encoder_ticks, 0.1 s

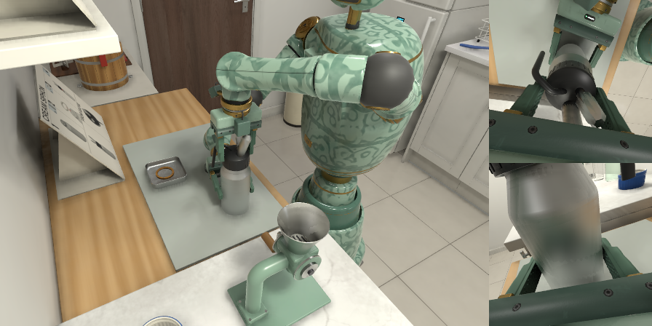R joints 55 -1 -62 69 -84 46 -82, 473 224 73, -5 98 -18, 100 5 0, 78. L joints -41 139 54 106 -90 91 125, 473 220 203, 0 0 -100, -99 -16 0, 68. Torso joints 301. Base. Camera 632 846 694, -22 -74 -63, -97 26 3
2670,2038,1340,2830,1090,2568,1111,78,1578,3634,2660,3251,1024,3079,3466,68,301,0,0,2048

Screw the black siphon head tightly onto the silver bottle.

2670,2037,1341,2829,1091,2569,1109,68,1578,3632,2661,3252,1023,3080,3222,58,301,0,0,2048
